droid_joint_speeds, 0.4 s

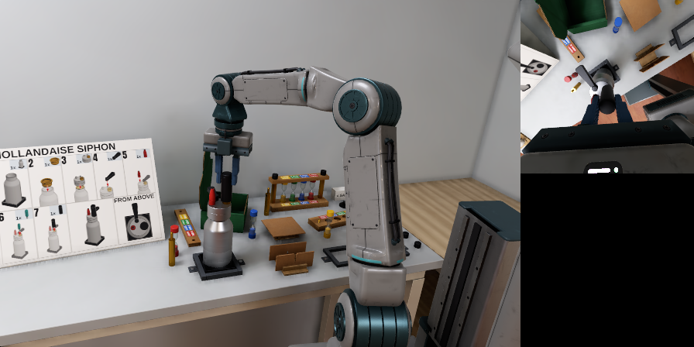R joints 97 18 44 89 -13 79 -122, 278 -425 255, -1 0 -100, -94 34 1, 27. Torso joints 488. Base. Camera 405 579 689, -19 -91 -38, -98 18 7

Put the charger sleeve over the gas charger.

[0.12, 0.02, 0.13, 0.01, -0.04, 0.00, -0.87, 0.82, 0.000, 0.000, 0.000, 0.000]
